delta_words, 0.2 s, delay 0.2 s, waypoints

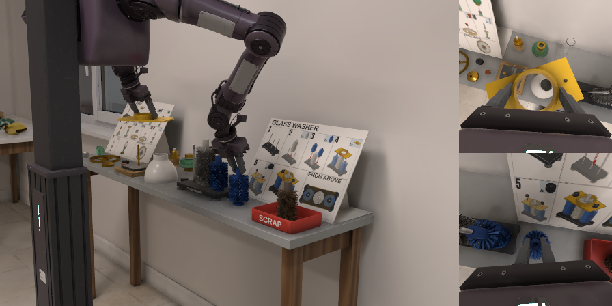R 33 362 1667, 30 87 39, 80 -1 -60, 21. L -326 221 2021, 32 87 37, 76 0 -65, 93. Base. Camera 1221, 0 18 98, 100 -1 0

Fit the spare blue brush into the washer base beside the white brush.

R up 30 tipaway 0 close 11 L right 0 tipaway 0 close 15 B500500500
